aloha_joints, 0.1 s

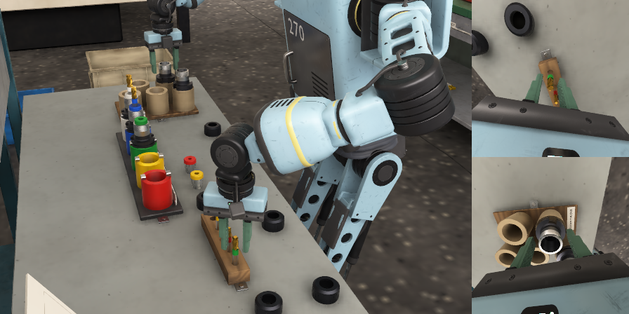R joints 95 87 -105 105 -96 70 -79, 343 -518 126, 1 0 -100, -99 -14 -1, 63. L joints 94 67 -111 107 -101 65 -77, 391 380 78, 0 0 -100, 87 -49 0, 31. Torso joints 506. Base. Camera 650 1184 727, -27 -84 -48, -95 31 0
[1.644, 1.170, -1.941, 1.870, -1.763, 1.133, -1.335, 0.28, 1.662, 1.527, -1.826, 1.835, -1.670, 1.229, -1.383, 0.57, 0.506, 0.000, 0.000, 0.000]

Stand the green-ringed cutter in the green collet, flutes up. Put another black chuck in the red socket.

[1.645, 1.170, -1.941, 1.870, -1.762, 1.134, -1.335, 0.00, 1.662, 1.526, -1.826, 1.835, -1.670, 1.229, -1.383, 0.28, 0.506, 0.000, 0.000, 0.000]
